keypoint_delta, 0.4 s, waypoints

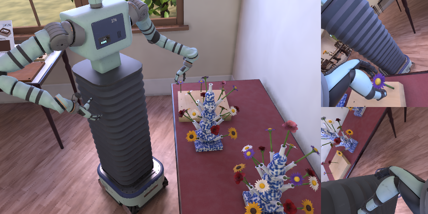R -381 780 1056, 41 22 88, 38 84 -39, 81, tips 13 -10 103, 18 89 104, 3 90 105. L 85 943 1532, 0 100 1, 79 0 61, 45, tips 13 -11 105, 20 -69 105, 5 -68 105. Base. Camera 1781, -4 60 80, 100 6 0

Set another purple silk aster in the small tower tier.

R500500500500500500500500500t500500500 L500500500495500496506500504t500496500i500505500m500504501 B500500500
